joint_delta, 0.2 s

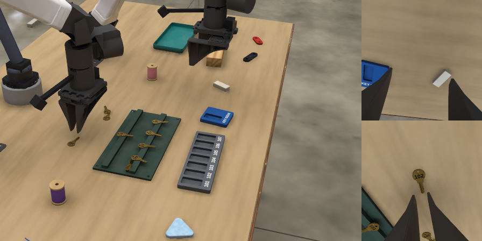R joints 51 2 121 54 87 -34, 227 -124 37, -1 6 -100, -100 10 1, 16. L joints 15 31 65 82 90 17, 412 189 116, 2 0 -100, -3 100 0, 75. Camera 748 -953 684, -26 80 -54, 94 33 4

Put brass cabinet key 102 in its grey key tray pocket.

R500500501498500500501
